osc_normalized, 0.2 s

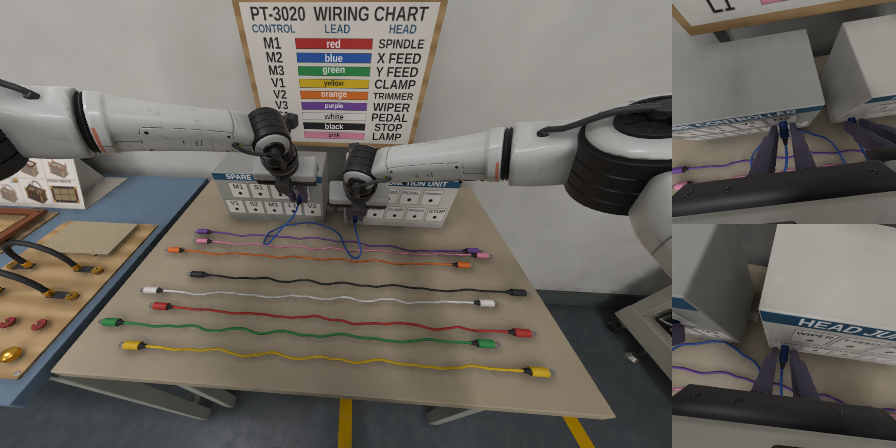R 633 -25 57, 48 -1 -87, -1 -100 0, 22. L 635 131 115, 50 0 -87, -1 -100 0, 22. Base. Head 3 44. Camera 152 4 486, 72 4 -69, 5 -100 0

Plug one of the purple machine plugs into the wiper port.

[-0.038, 0.000, 0.045, 0.000, 0.000, 0.000, 0.54, -0.044, -0.003, 0.044, 0.000, 0.000, 0.000, 0.55, 0.000, 0.000, 0.000, 0.000, 0.000]
